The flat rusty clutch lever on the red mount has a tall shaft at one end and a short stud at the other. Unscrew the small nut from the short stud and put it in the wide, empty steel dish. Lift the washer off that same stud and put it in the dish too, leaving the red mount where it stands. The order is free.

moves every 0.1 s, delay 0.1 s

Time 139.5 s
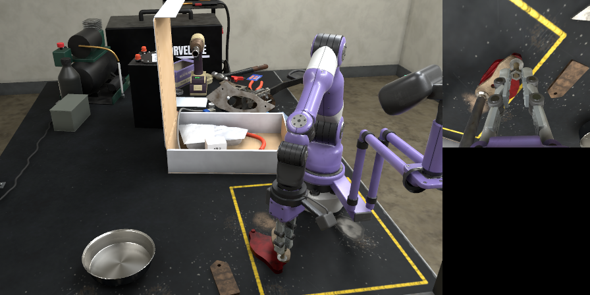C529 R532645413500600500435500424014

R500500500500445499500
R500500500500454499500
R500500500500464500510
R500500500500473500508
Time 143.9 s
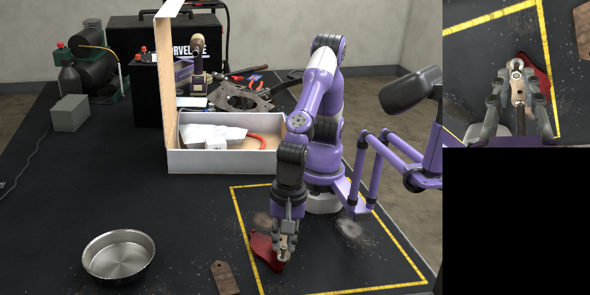C529 R532644413500600500400500500015

R500500500500444500500
R500500500500442500500
R500500500500441500496
R500500500500443500505
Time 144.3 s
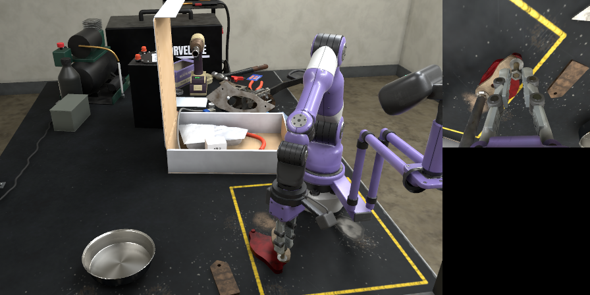C529 R532644413500600500435500424015

R500500500500446500500
R500500500500454500500
R500500500500464500510
R500500500500473499507
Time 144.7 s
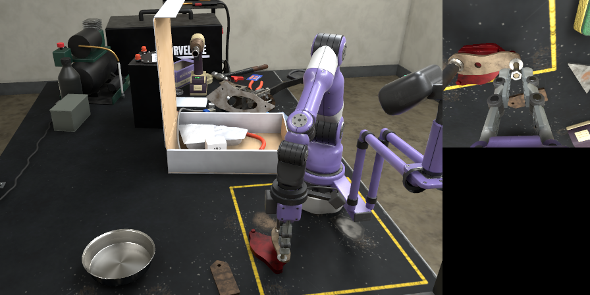C529 R532644413500600500505500400014

R500500500500480499500
R500500500500489500500
hold
hold
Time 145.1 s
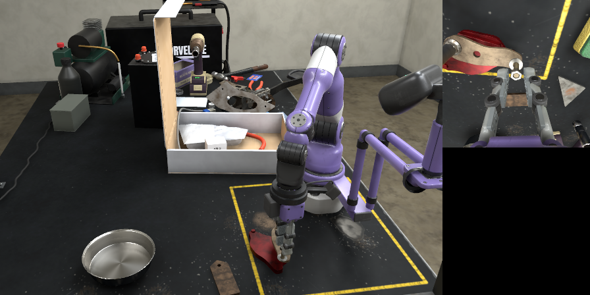C529 R532644413500600500529500404022

hold
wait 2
R500500500500521500500
R500500500500543500500
R500500500500553500500
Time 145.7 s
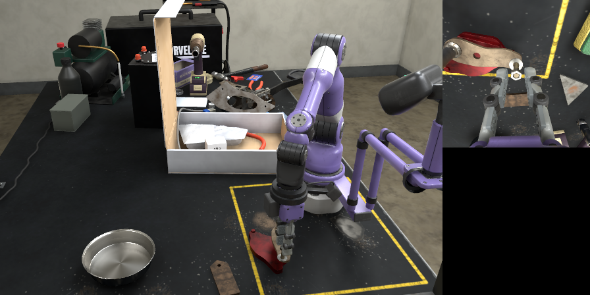C529 R532644413500600500517500401021

R500500500500557500500
R500500500500559500500
R500500500500558500500
R500500500500557500500
